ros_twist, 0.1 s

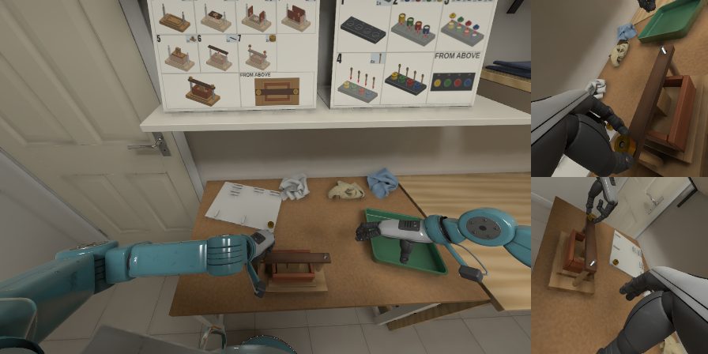R 413 -266 192, 0 0 -100, 42 91 0, 96, tips 15 -12 123, 21 106 124, 4 106 125. L 348 63 146, 0 0 -100, -92 40 0, 10, tips 9 -28 124, 21 -63 125, 7 -44 69. Base. Head 11 43. Camera 125 15 686, 72 13 -68, 18 -98 0

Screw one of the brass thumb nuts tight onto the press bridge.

right_twist: {linear: {x: 0.000, y: 0.000, z: 0.000}, angular: {x: 0.00, y: 0.00, z: 0.00}}
right_gripper: {position: 0.096}
right_thumb: {thumb_x: 0.000, thumb_y: 0.000, thumb_z: 0.000}
right_index: {index_x: 0.000, index_y: 0.000, index_z: 0.000}
right_middle: {middle_x: 0.000, middle_y: 0.000, middle_z: 0.000}
left_twist: {linear: {x: 0.000, y: 0.000, z: 0.000}, angular: {x: 0.00, y: 0.00, z: 0.00}}
left_gripper: {position: 0.000}
left_thumb: {thumb_x: 0.000, thumb_y: 0.000, thumb_z: 0.000}
left_index: {index_x: 0.011, index_y: 0.007, index_z: 0.000}
left_middle: {middle_x: 0.000, middle_y: 0.000, middle_z: 0.000}
cmd_vel: {linear: {x: 0.000, y: 0.000}, angular: {z: 0.00}}
head: {pan: 0.00, tilt: 0.00}
